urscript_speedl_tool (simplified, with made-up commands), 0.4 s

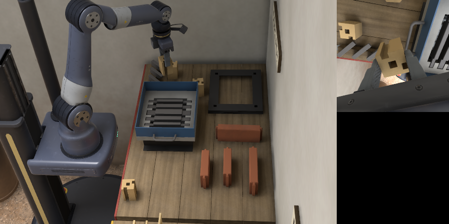R -114 1265 1606, 1 100 0, 35 0 -94, 44. Base. Camera 1465, -6 69 72, 100 8 0

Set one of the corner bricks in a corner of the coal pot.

speedl(in_tool([-0.179, 0.124, -0.048, 0.00, -0.02, 0.88]), a=5)
rq_move(176)
set_base([0.000, 0.000, 0.000])
